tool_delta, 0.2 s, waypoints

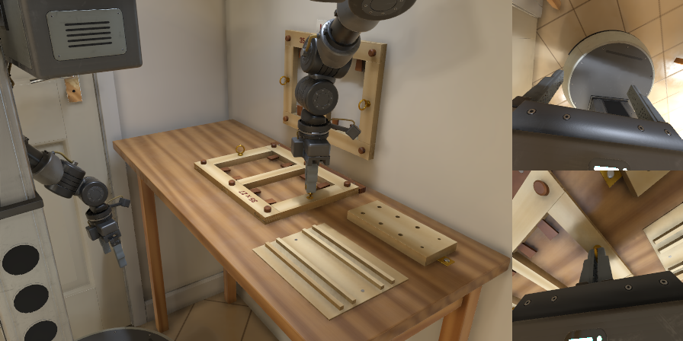R 122 423 866, 0 100 0, 12 0 -99, 4. L -413 730 1036, 18 98 -4, 63 -15 -77, 110. Base. Camera 1270, 0 41 91, 100 0 0

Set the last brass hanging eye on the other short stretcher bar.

R500500505501501500497 L500500500 B500500500
